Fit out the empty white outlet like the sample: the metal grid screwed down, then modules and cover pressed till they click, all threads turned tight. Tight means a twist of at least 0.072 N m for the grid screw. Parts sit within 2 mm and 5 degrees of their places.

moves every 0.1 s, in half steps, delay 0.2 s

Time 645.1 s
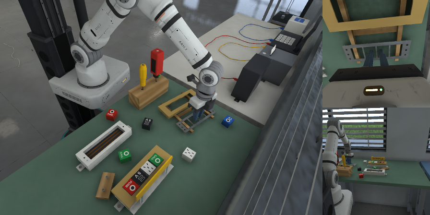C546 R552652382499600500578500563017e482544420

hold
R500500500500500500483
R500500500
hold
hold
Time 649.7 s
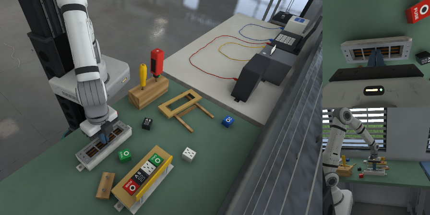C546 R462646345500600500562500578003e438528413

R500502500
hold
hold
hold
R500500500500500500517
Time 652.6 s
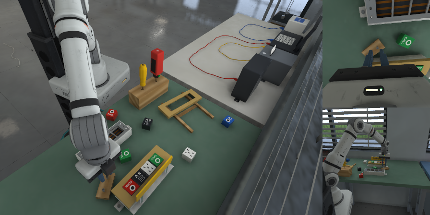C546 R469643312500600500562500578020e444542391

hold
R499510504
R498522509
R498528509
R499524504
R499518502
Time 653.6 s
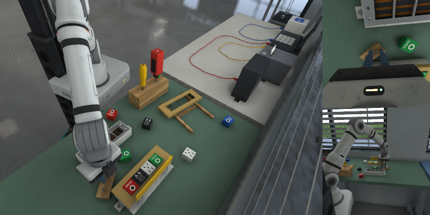C546 R469650313500600500562500578020e444543390

R500500500500500500480
hold
hold
hold
hold
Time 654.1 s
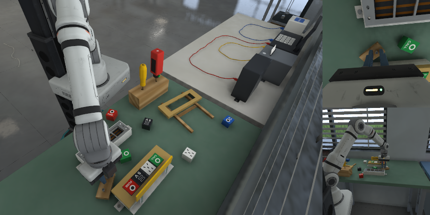C546 R469650313500600500562500578013e444543390

hold
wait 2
R499484502
R498466503
R489440507
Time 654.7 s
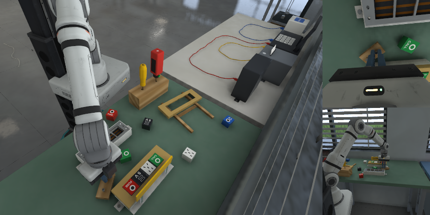C546 R469650313500600500562500578008e444543390

R478424515
R450422534
R427436554
R416462558
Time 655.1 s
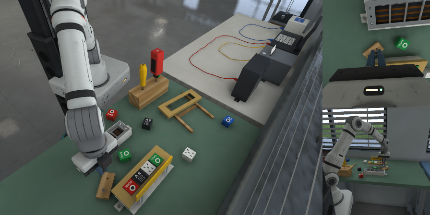C546 R466638315500600500562500578008e442539395

R424486554
R447518537
R470538522
R489544507
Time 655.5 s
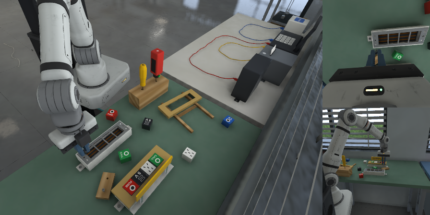C546 R450631326500600500563500578008e434530407

R497534500
R500518500
hold
hold
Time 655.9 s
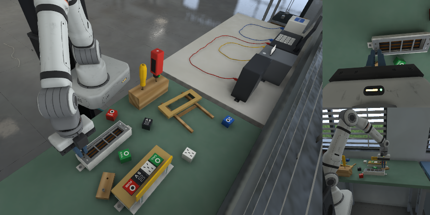C546 R448639328500600500562500578008e433531406

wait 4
R497504500
R496506499
R496508499
R498506499
R500508500
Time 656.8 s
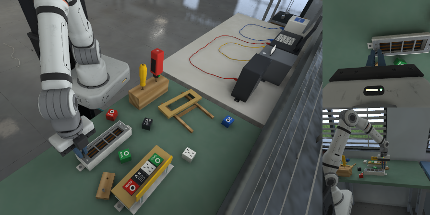C546 R447640328500600500562500578008e433531405

R500508500
R500510500
R500508500
hold
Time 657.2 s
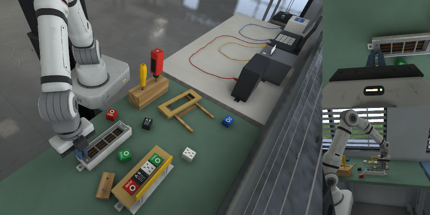C546 R447642328500600500562500578008e433531405

hold
hold
R500504500
R500510500
R499510502
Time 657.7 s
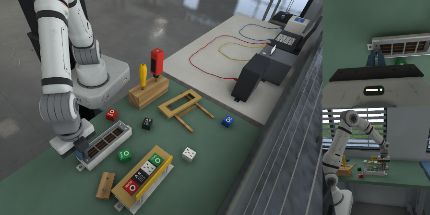C546 R447643328500600500562500578008e433532404

R500506500500500500512
R500502500
hold
hold
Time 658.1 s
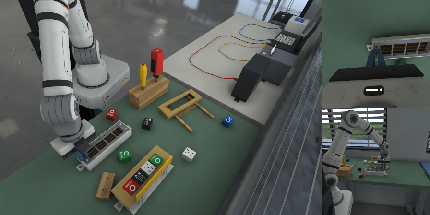C546 R447644328500600500562500578008e433532403

hold
hold
R500480500
R504460495
R523444475
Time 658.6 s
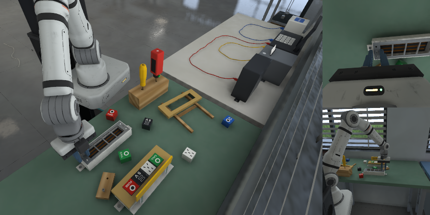C546 R447644328500600500562500578020e433532403

R545446446
R570464415
R581488401
R577520406
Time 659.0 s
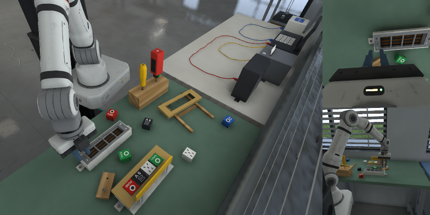C546 R450636325500600500562500578020e435532404

R563544427
R535554459
R514550483
R500530497
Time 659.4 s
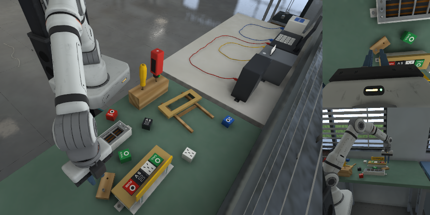C546 R466637305500600501563500578020e442544389

R499512502
hold
hold
hold
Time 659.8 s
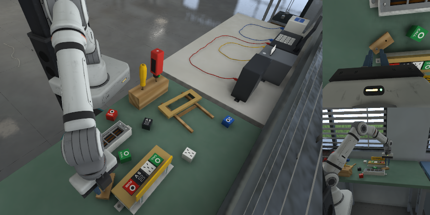C546 R468644303500600500562500578020e444547385

R500510500
R500522503
R500528503
R500526503
R499520502
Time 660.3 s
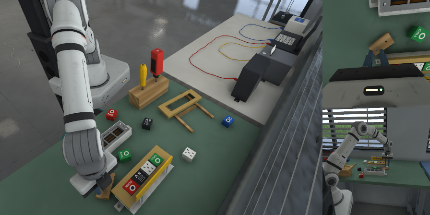C546 R468645303500600500562500578020e444547385

R500516500
hold
hold
hold
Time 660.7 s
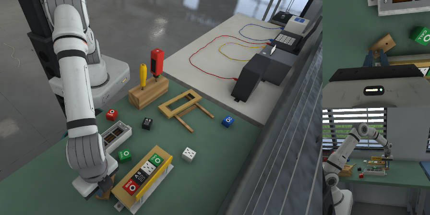C546 R468650304500600500562500578020e444549383

R500498500500500500480
hold
hold
hold
hold
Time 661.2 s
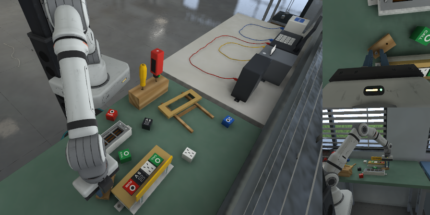C546 R468651304500600500562500578018e445549383

hold
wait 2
R500484500
R500464503
R501440518
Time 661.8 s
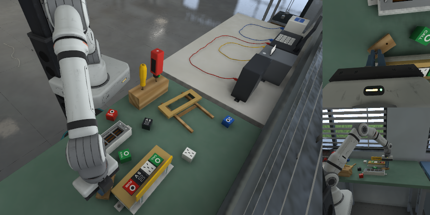C546 R468651304500600500562500578008e445549383

R503430541
R508434577
R512446607
R515462626
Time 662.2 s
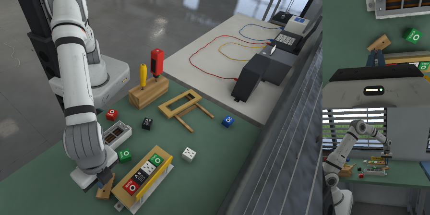C546 R468641307500600500563500578008e443544389

R514474634
R514482634
R514484634
R513494628
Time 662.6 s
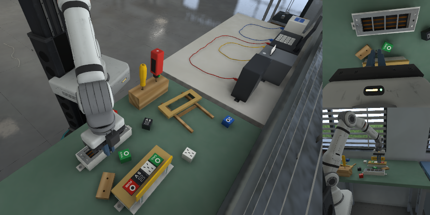C546 R471632330500600499563501578008e441531408

R512506620
R509526589
R505540552
R502546520
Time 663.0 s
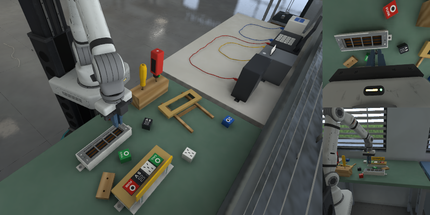C546 R474631355500600499562500578008e437523427

R501538506
R500520500
hold
R500500500
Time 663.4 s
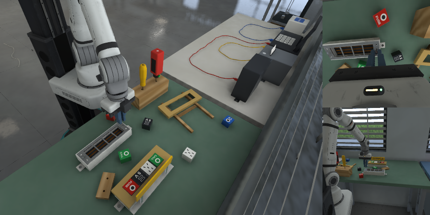C546 R475639362500600500562500578008e438523427

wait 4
R503502500
R506504499
R506506499
R503506500
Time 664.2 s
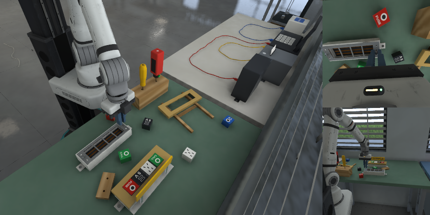C546 R475640362500600500562500578008e438524427

R500506500
R500508500
R500508500
R500508500
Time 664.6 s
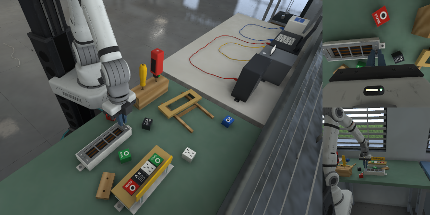C546 R475641362500600500562500578008e439524426

hold
hold
R500500500
hold
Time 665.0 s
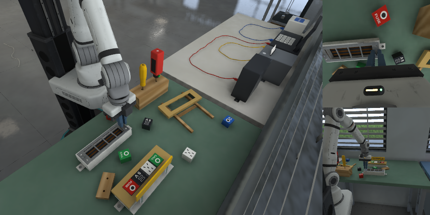C546 R475642362500600500562500578008e440524425

hold
R500504500
R500510500
R500510500
R500506500500500500512
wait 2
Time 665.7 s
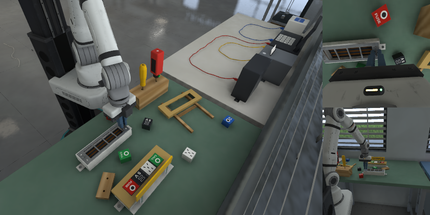C546 R476644362500600500562500578008e440525424

hold
hold
hold
R500482500500500500540
R500460500
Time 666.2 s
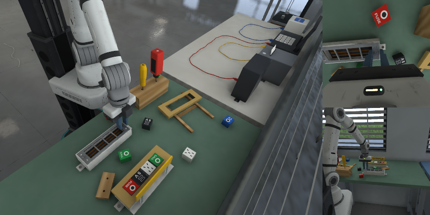C546 R476644362500600500562500578020e440525424

R502422501
R504392508
R511374524500502500500
R521376545500504500500
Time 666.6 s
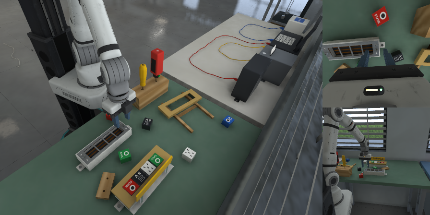C546 R476637362500600500562500578046e438523428

R534392570502504501500
R543408590502504501500
R550428604502504501500
R554440612500506500500
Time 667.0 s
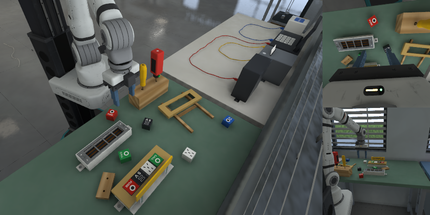C546 R479615368500600499564500577060e430520443

R556446616
R558446617501504498500
R558448617503504500500
R556454616503506500500
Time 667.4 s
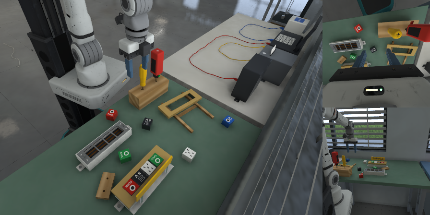C546 R490599392500600499566501575060e422519453

R552470608
R546488593
R531512560
R516528531502502501500
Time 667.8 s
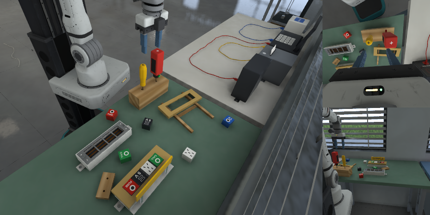C546 R501590415500600499569501573060e417520455

R505526509
hold
hold
hold
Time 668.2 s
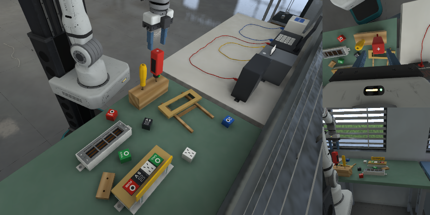C546 R505593423499600500569501572060e418520454

hold
R503530505500498500500
R507558508500496500500
R507572508
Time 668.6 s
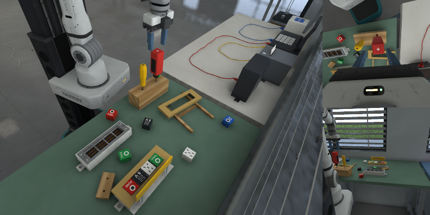C546 R506593423500600500569500572060e419520453

R505562504
R502548501
R500536500
R498520499
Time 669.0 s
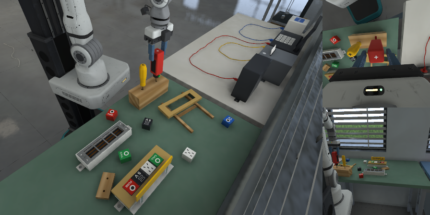C546 R507607424499600500568500573060e422519452

hold
hold
R500500500500500500460
R500500500500500500460
R500500500500500500460
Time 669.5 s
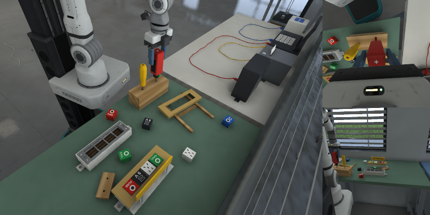C546 R507610424500600500568500573060e424519452

hold
R500498500500500500460
R500500500500500500460
R500500500500500500490
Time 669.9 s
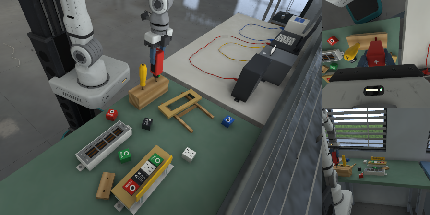C546 R507610424500600500568500573042e424519452

R500500500500500500490
R500500500500500500490
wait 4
R500480500
R500458500
R500432500
R500416500
R502408494
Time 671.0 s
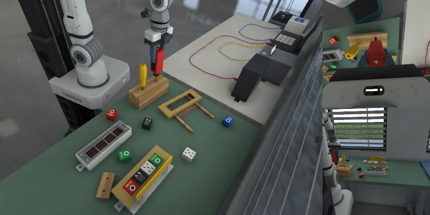C546 R507607424500600500568500573042e422519452

R502410484
R505424448
R509440408
R510464375
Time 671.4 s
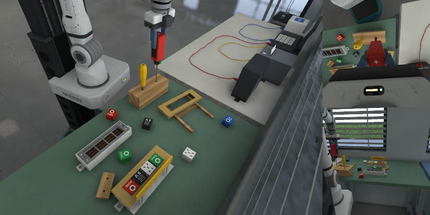C546 R507590423500600500568500573042e419520453

R512482362
R511494358498500499500
R510498355
R506500354
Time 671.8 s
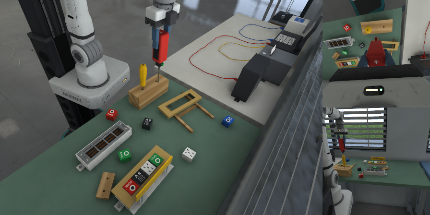C546 R508581401499600500568500573042e429519449

R500500355
R478500360
R452500370
R420498388
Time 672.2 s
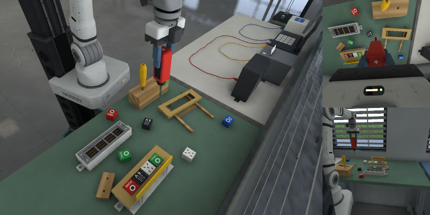C546 R509581372500600500568500573042e441522436

R398498406
R379498424
R370498435
R367500443500500500500
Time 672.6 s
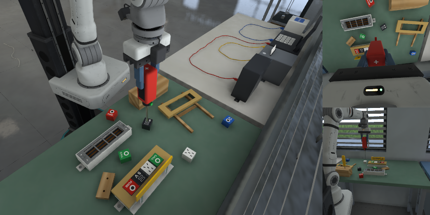C546 R495581349500600500568500573042e442524426

R368502444
R370514445
R377530446
R403556459
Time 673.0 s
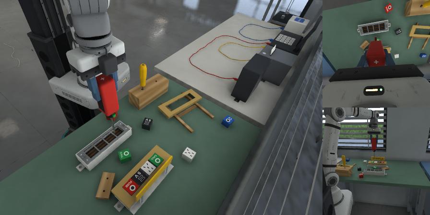C546 R469582337500600501568499573042e435524424

R434574473
R469570488
R490550497
R499524502
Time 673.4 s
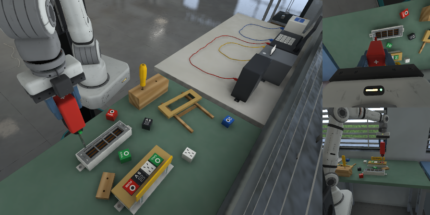C546 R449591329500600500568500573042e431525420

R500508503
R500498500498500499500
R500498500
hold
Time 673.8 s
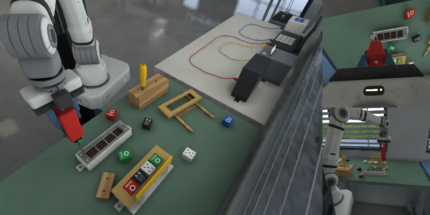C546 R448598328499600500568500573042e431525419

hold
hold
R497500500
R496502499
R493502499
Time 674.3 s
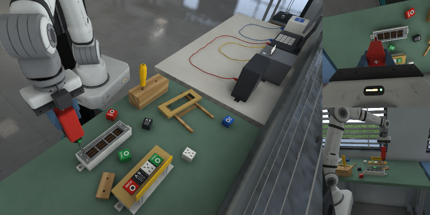C546 R448598328500600500568500573042e431525419

hold
R497498500
hold
hold
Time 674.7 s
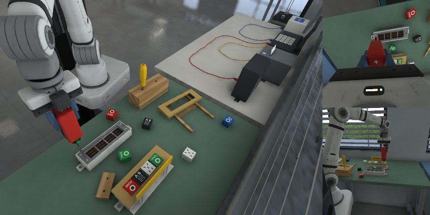C546 R447599328500600500568500573042e430525419

hold
R500498500
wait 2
R499500502
R496504502
R496506502
R499506502
R502508501
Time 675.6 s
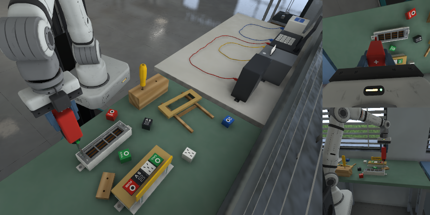C546 R446600328500600500568500573042e430525419

R502510501
R498510499
R498514499
R498516499
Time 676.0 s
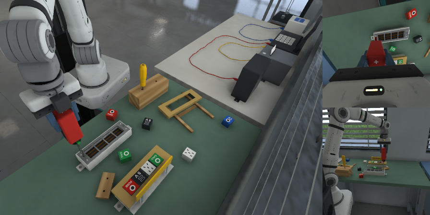C546 R446601328500600500568500573042e430525419

hold
hold
R501516498
hold
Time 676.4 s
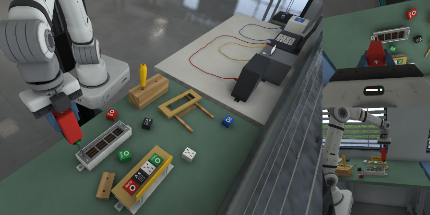C546 R446601329501600500568500573042e430525419

R501518498
hold
hold
hold
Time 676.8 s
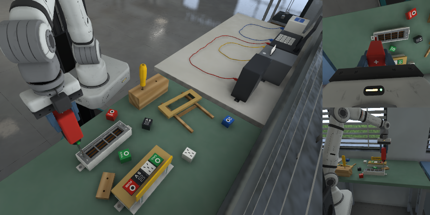C546 R446601329500600500568500573042e430525419

hold
R498518499
hold
hold
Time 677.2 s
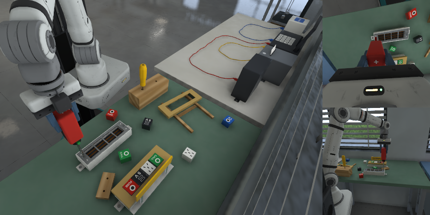C546 R446601328500600500568500573042e430525419

hold
hold
R501518498
hold
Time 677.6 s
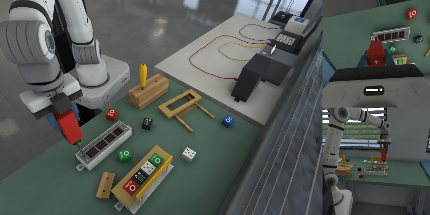C546 R446602329501600500568500573042e430525419

hold
hold
hold
hold
